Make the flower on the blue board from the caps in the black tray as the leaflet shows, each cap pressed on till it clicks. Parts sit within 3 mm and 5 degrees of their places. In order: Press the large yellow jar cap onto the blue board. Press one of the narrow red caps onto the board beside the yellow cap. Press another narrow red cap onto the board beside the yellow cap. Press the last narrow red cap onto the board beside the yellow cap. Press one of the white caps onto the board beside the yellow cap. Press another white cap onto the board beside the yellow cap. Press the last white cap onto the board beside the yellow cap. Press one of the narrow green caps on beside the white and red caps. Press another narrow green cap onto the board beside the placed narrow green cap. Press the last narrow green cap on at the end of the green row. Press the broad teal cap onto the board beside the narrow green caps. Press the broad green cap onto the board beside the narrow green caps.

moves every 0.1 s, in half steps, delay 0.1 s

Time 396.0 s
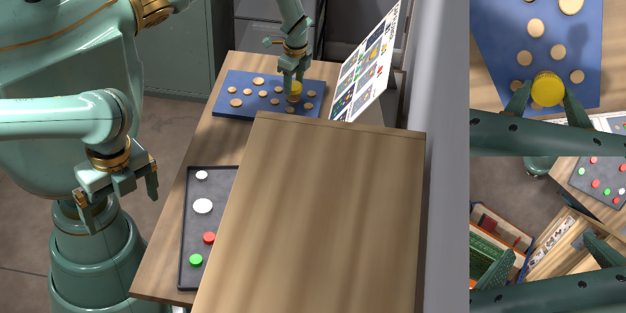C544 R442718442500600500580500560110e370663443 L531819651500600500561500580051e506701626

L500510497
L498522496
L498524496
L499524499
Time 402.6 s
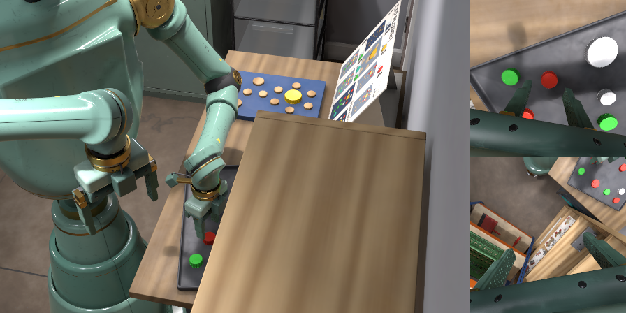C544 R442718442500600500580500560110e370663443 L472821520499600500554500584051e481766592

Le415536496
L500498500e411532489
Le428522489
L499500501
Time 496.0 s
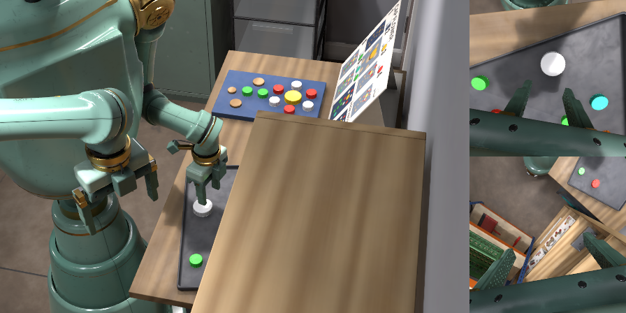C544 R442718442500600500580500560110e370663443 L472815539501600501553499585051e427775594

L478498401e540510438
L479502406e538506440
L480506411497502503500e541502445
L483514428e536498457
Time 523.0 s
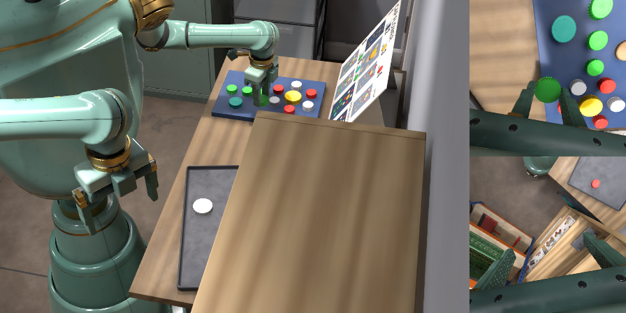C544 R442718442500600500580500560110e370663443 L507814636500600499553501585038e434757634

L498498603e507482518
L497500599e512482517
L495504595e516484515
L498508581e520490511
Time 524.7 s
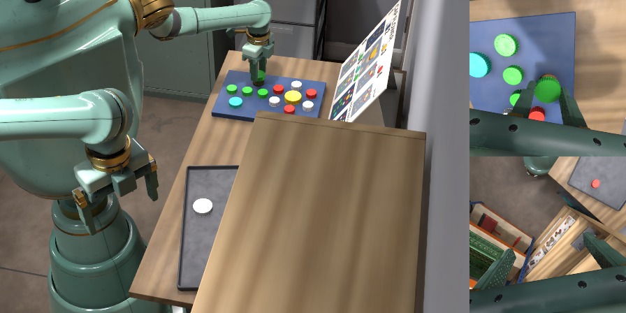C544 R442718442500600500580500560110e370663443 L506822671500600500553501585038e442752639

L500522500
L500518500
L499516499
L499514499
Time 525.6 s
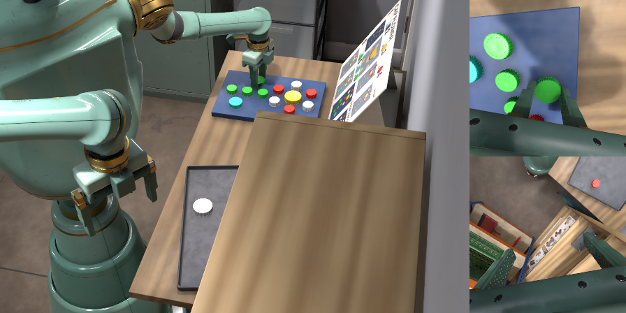C544 R442718442500600501580500560110e370663443 L506827671500600500553500585038e444754638

L499496499
hold
hold
L500498500
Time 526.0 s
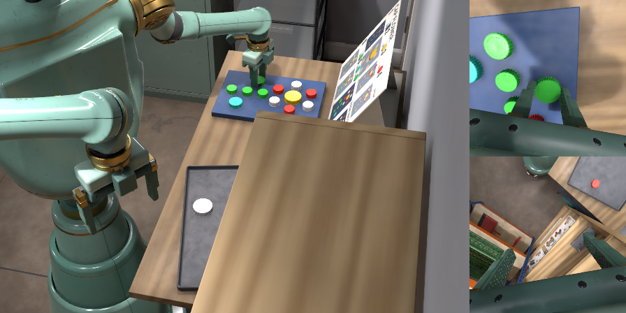C544 R442718442500600500580500560110e370663443 L506827671500600500553500585038e443754638

L500498500500500500514
L500500500500500500511
hold
hold
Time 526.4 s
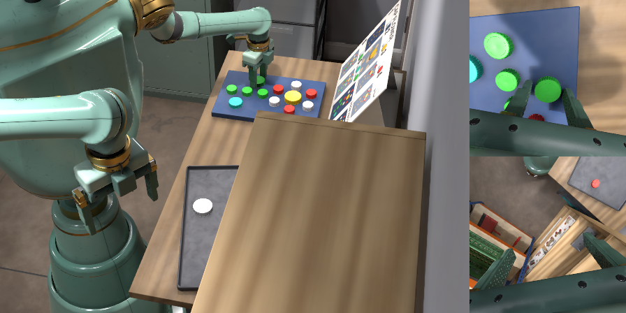C544 R442718442500600500580500560110e370663443 L506827671500600500553500585049e443754638

L500496500
L500480500
L500462500
L498446496
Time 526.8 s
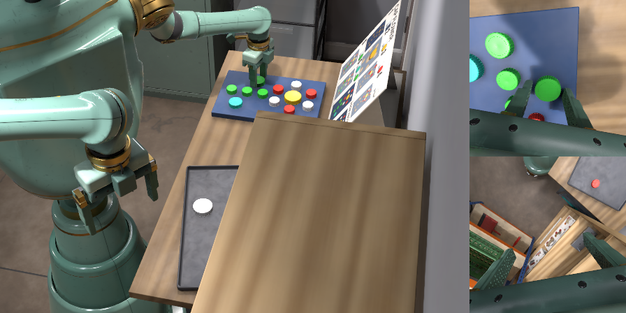C544 R442718442500600500580500560110e370663443 L506825671500600500553500585049e442753639

L498434487500500500521e478486512
L498430465
L499432441
L497442422
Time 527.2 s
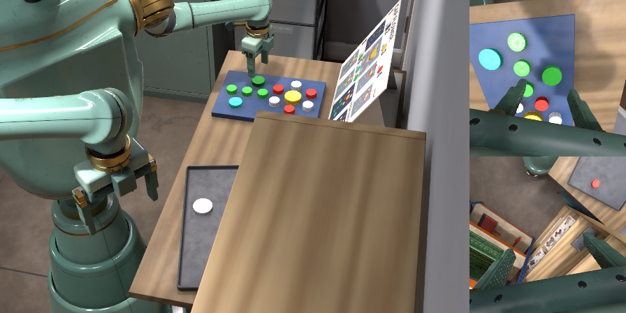C544 R442718442500600500580500560110e370663443 L505812667501600501553499585070e437750641

L497454414
L495468412
L495476412e493496502
L497480422e499498501
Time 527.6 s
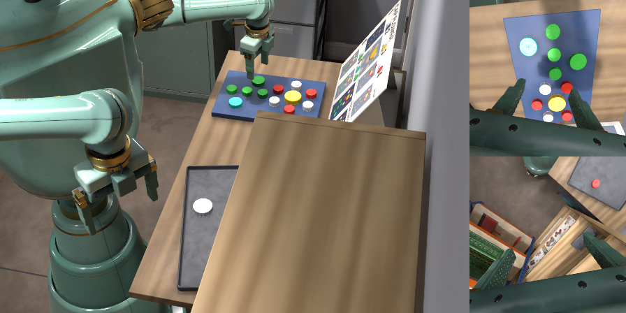C544 R442718442500600500580500560110e370663443 L505801649501600502553498585070e431747643

L499484438e503496503
L498488456
L499494472
L500496486
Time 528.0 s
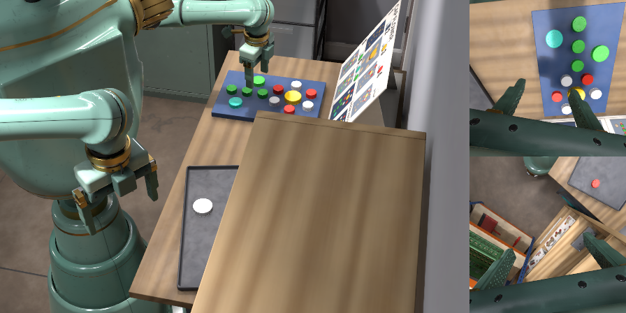C544 R442718442500600500580500560110e370663443 L504797635501600501553499585070e431746644

hold
hold
hold
hold
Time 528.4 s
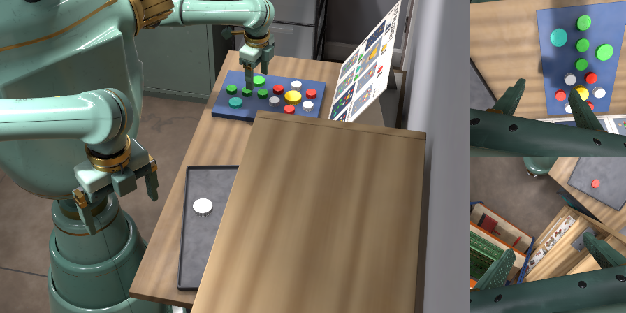C544 R442718442500600500580500560110e370663443 L504797633500600501553499585070e432745644

hold
hold
hold
hold
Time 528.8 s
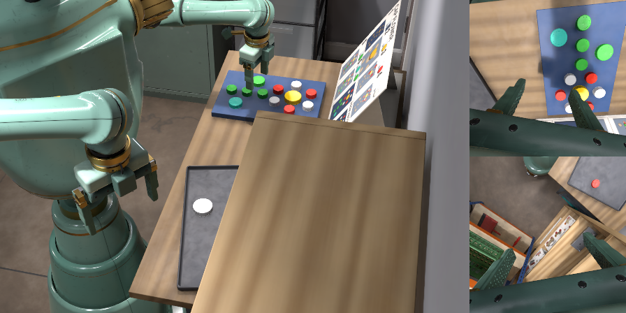C544 R442718442500600500580500560110e370663443 L504797633500600501553499585070e432745644

hold
hold
hold
hold
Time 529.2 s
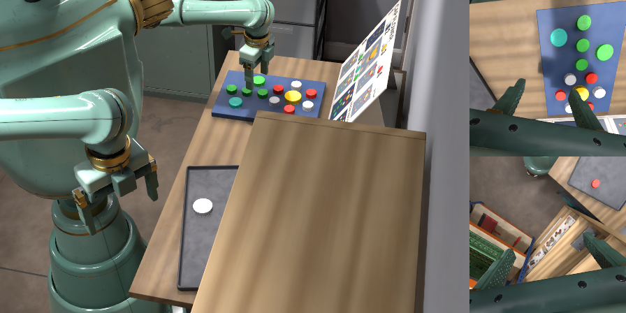C544 R442718442500600500580500560110e370663443 L504797633500600501553499585070e432745644

done
